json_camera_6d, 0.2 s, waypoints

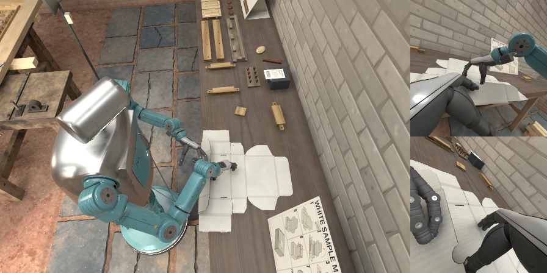R 89 181 1314, 7 54 84, 84 -48 25, 89, tips 15 -5 125, 21 99 125, 4 100 125. L -63 135 1316, 0 100 -7, -100 0 9, 96, tips 15 12 123, 21 -102 125, 6 -111 124. Base. Camera 2058, -6 -55 -83
{"right": {"position": [0.089, 0.181, 1.314], "rotation": [-0.539, -0.687, 0.488, 0.840, -0.483, 0.247], "gripper": 0.089, "thumb": [0.015, -0.005, 0.125], "index": [0.021, 0.099, 0.125], "middle": [0.004, 0.100, 0.125]}, "left": {"position": [-0.063, 0.135, 1.316], "rotation": [-0.091, -0.067, -0.994, -0.996, 0.001, 0.091], "gripper": 0.096, "thumb": [0.015, 0.012, 0.123], "index": [0.021, -0.102, 0.125], "middle": [0.006, -0.111, 0.124]}, "base": [0.000, 0.000, 0.000]}

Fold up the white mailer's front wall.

{"right": {"position": [0.090, 0.182, 1.315], "rotation": [-0.538, -0.687, 0.487, 0.840, -0.482, 0.248], "gripper": 0.090, "thumb": [0.016, -0.005, 0.125], "index": [0.021, 0.100, 0.125], "middle": [0.004, 0.100, 0.125]}, "left": {"position": [-0.065, 0.134, 1.321], "rotation": [-0.080, -0.077, -0.994, -0.997, -0.015, 0.082], "gripper": 0.096, "thumb": [0.015, 0.008, 0.124], "index": [0.021, -0.099, 0.125], "middle": [0.003, -0.104, 0.125]}, "base": [0.000, 0.000, 0.000]}
